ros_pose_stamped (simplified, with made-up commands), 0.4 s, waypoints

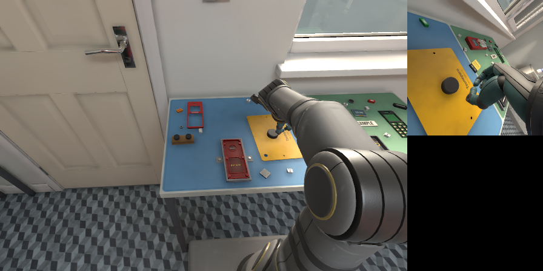R 447 -132 849, 0 -1 -100, 37 -93 1, 0, tips 15 30 87, 16 46 87, 5 36 61. Base. Head -3 48. Camera 18 154 1326, 67 -4 -74, -5 -100 0
pose: {position: {x: 0.4466, y: -0.1323, z: 0.8491}, orientation: {x: 0.982, y: 0.188, z: -0.002, w: 0.004}}
gripper: {position: 0.0000}
thumb: {thumb_x: 0.0152, thumb_y: 0.0304, thumb_z: 0.0875}
index: {index_x: 0.0162, index_y: 0.0461, index_z: 0.0875}
middle: {middle_x: 0.0054, middle_y: 0.0363, middle_z: 0.0609}
base: {forward: 0.0000, left: 0.0000, turn_left: 0.000}
head: {pan: -0.053, tilt: 0.839}

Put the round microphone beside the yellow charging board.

pose: {position: {x: 0.4953, y: 0.0207, z: 0.8485}, orientation: {x: 0.956, y: 0.293, z: -0.001, w: -0.001}}
gripper: {position: 0.0092}
thumb: {thumb_x: 0.0151, thumb_y: 0.0235, thumb_z: 0.0909}
index: {index_x: 0.0147, index_y: 0.0556, index_z: 0.0920}
middle: {middle_x: 0.0047, middle_y: 0.0363, middle_z: 0.0625}
base: {forward: 0.0000, left: 0.0001, turn_left: 0.000}
head: {pan: -0.056, tilt: 0.839}
